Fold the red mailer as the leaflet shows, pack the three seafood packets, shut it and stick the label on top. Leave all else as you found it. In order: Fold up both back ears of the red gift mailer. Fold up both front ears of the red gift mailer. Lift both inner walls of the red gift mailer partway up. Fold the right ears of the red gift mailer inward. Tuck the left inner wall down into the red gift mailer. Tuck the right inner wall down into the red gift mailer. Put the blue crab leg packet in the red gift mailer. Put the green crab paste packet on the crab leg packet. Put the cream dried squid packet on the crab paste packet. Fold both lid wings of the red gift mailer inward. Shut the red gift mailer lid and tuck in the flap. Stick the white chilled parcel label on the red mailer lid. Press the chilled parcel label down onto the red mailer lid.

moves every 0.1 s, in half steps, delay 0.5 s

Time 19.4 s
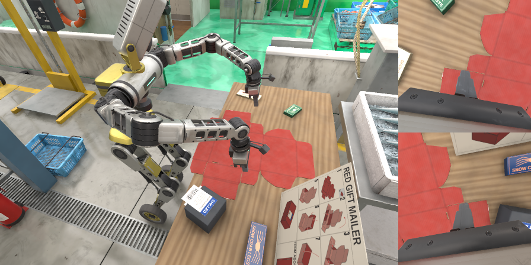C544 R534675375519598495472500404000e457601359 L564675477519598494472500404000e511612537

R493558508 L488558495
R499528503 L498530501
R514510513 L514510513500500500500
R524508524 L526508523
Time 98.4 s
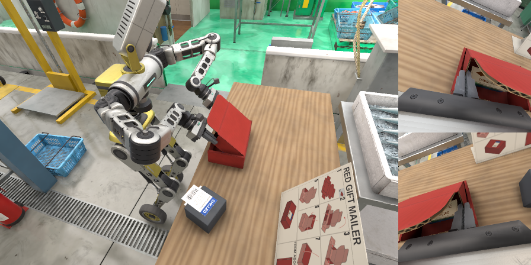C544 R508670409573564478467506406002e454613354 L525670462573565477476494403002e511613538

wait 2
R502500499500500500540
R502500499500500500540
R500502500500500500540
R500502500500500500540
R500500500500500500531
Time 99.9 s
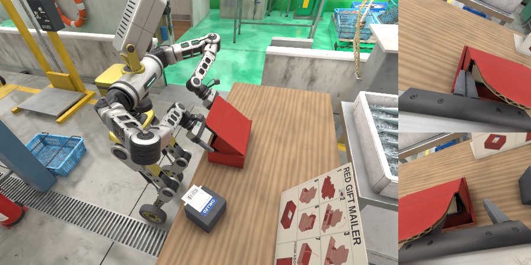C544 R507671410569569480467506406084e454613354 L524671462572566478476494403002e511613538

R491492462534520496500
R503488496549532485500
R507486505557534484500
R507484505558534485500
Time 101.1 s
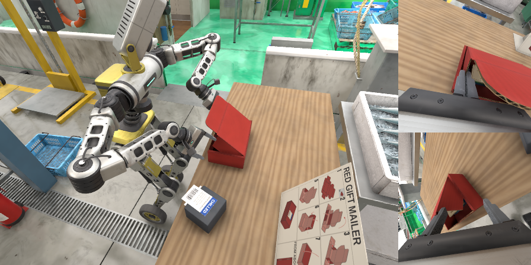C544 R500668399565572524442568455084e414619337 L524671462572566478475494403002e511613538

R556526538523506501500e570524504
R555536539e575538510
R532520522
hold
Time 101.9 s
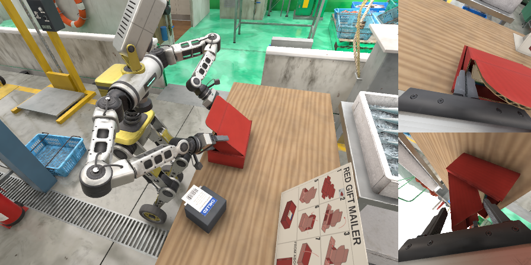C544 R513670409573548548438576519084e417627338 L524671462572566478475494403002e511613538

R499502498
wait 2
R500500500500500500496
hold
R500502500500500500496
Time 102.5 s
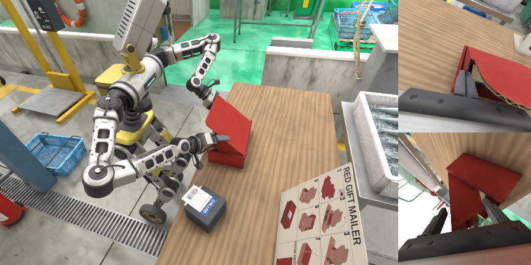C544 R514670409574548548438577518084e419628338 L524671462572566478475494403002e511613538

hold
R500500500500500500496
hold
R500498500500500500496
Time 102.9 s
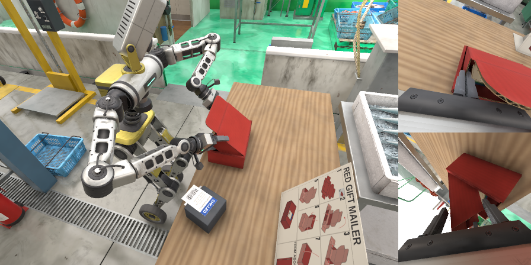C544 R513670409574548548438577518080e418628338 L524671462572566478475494403002e511613538

hold
R502498499500500500496
hold
hold
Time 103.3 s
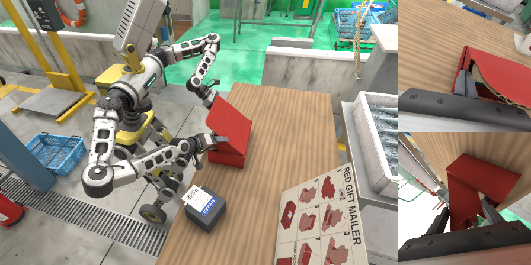C544 R513670409574548547438577518073e418628338 L524671462572566478475494403002e511613538

R500500500
hold
hold
L500500500500500500500
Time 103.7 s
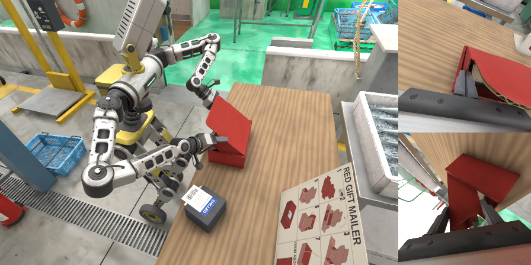C544 R513670408574548547438577518070e418628338 L524671462572566478476494403002e511613538

hold
hold
hold
L500500500
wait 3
L500500500500500500540
L500500500500500500540
L500500500500500500524
hold
L498500501
L485506506505500513500
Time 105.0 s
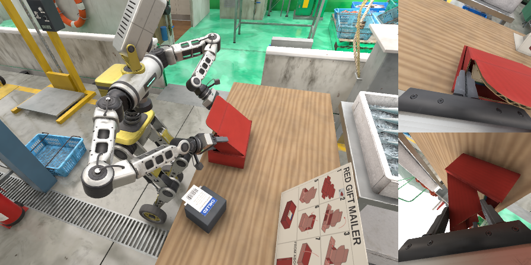C544 R513670408574548548438576518070e418628338 L524671462572566478475494403002e511613538

L472512510509502529500
L475512522510502536500
L489512535508502537500
L506508558505502527500e467492574
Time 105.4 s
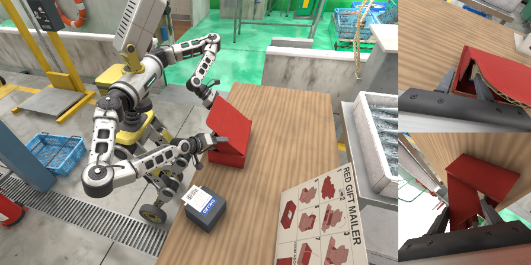C544 R513670408573548548438576519070e418628338 L524671462571566478475494403046e511613538

L521498579505504518500e451492591
L541464569514516509500
L556426543524532499500
L551414511529546496500
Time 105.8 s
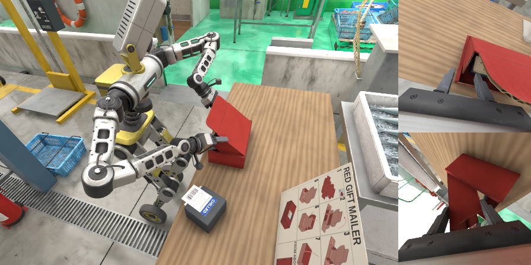C544 R513670408573548548438576519070e418628338 L520673465558579481476495403046e510612542

L537418489532554497500
L524430472532558497500
L512446462531560495500e513460457
L498462454529562496500e515464451
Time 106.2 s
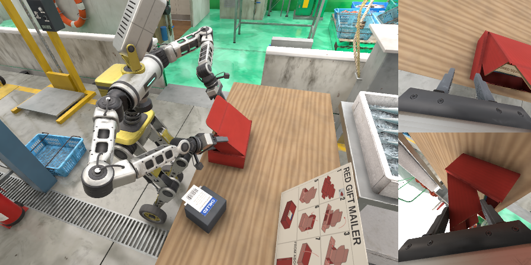C544 R513670409573548548438576519070e418628338 L525671479545588484471497404046e501609559

L487472446529560498500e517468446
L481478442529560498500
L479480443527562499500
L479480443525562500500
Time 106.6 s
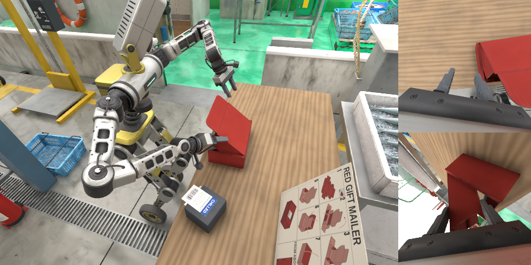C544 R513670409573548548438576519070e418628338 L533653478542590487437519425046e500600556

L480482441524560499500
L472488426521554498500
L464494410518544500500
L457506401511526499500
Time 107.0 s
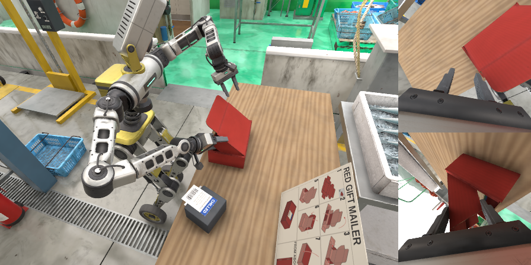C544 R513670409574548547438576519070e418628338 L531646466538592489412533467046e504593544

L454516400e499492399
L460524437e496496437
L468530483498500496500e499500480
L475536509496500488500
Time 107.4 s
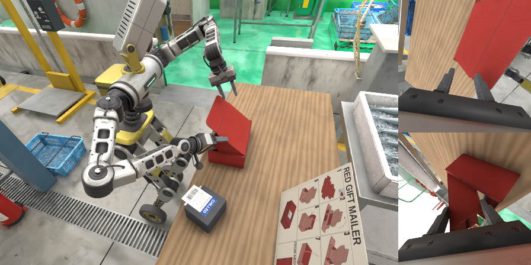C544 R513670409574548547438576518070e418628338 L526642452534593490408535515046e506590530

L478542509492500481500
L488548507493500474500
L497550504492500468500
L512542501488500461500
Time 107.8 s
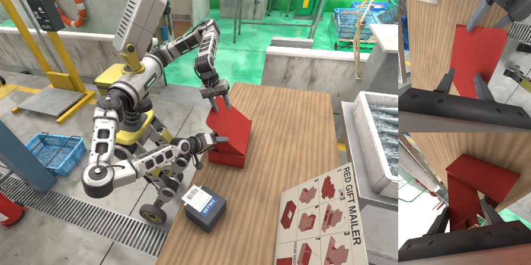C544 R513670408574548547438576518070e419628338 L516645433533594491410535527046e506588510

L520534499487500455500
L519528497488500461500
L517528498492500472500
L521528498496500484500
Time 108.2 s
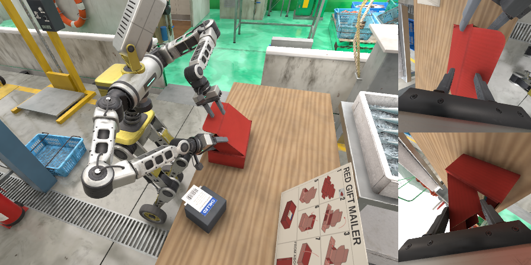C544 R513671408574548547439577518070e418628338 L512653434546588486416548525045e506588509

L523526497498500492500
L519516497
hold
hold
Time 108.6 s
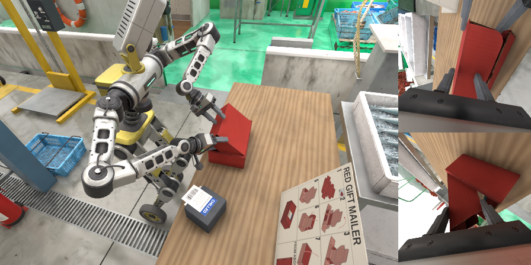C544 R513671408574548547439577518070e418628338 L514660433570568479435573519045e506589502

hold
R499498503502500499514
hold
hold
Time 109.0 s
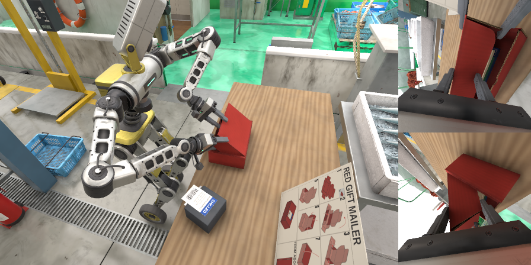C544 R514671408574548547438577518070e418628338 L518664432575561477441579518047e506592499

hold
R485494490
R460474471
R443458453
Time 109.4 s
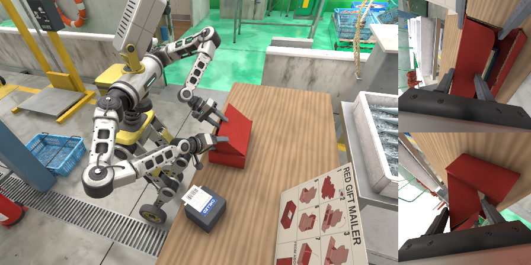C544 R514670409574547547439577519084e418628338 L518664432575562477441579518047e506593499

R445450443
R452448439 L502508504
R457448439 L496522505
R467456450 L491534505e500514482
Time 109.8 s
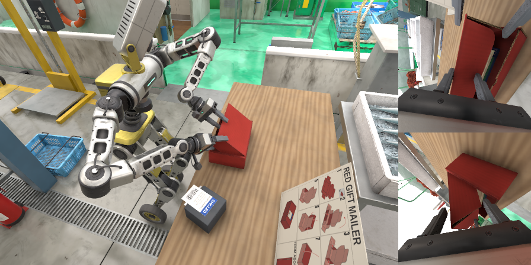C544 R511669407574548547439577519084e416628338 L518665432575562477441579518046e506593499

R485478476 L490538503
L494538501
L498536501
R500500500 L495528503504500507500
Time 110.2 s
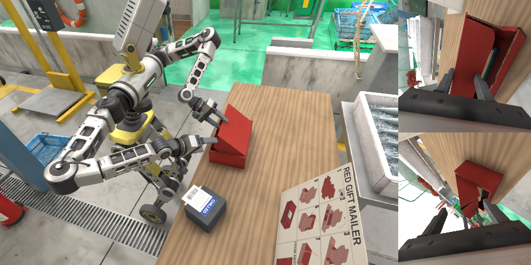C544 R499658394574548547439577519084e396621338 L518666433575562477441579518047e506593499

L488512504509500525500
L485500506513498543500
L487498505516498555500
L488502504515500558500
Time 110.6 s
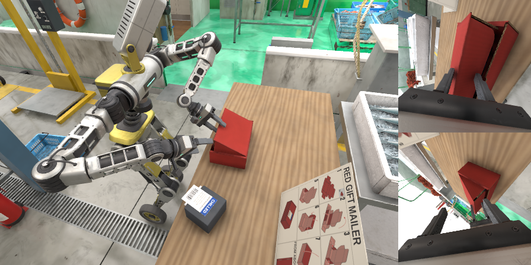C544 R496653390574548547439577519084e387621340 L516673433575562477441579518047e507597495

L488510504516502555500
L490518503514502547500
L491524500509500534500
L492532502505500518500
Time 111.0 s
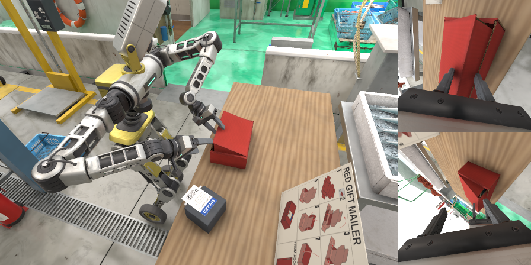C544 R496653390574548547439577519084e387621340 L513675434559579483425562523046e508597499

L495540503504500507500
L496536502
hold
L500506500
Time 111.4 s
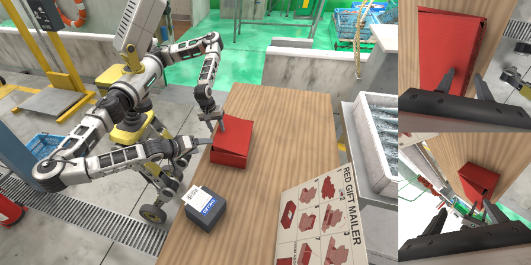C544 R496653390574548547439577519084e387621340 L511677435525596492408526528046e510600506

hold
hold
L500460500
L500422500e491454514
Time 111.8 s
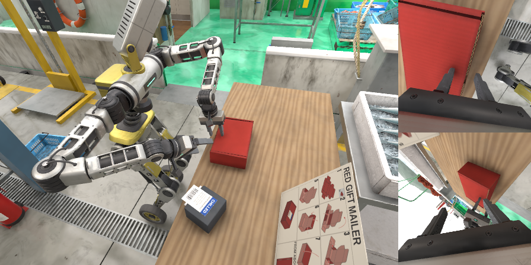C544 R496653390574548547439577519084e387621340 L510684435520598494406521528046e511606505

L500434500
L500472500
R502502499
hold
hold
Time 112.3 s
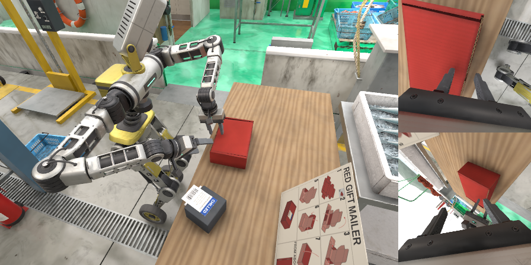C544 R496653390574548547439577519084e387621340 L510678435520598494406521528046e511604505

L500500500 B500500499
B495500491
B488500475
R495498498 B479501458
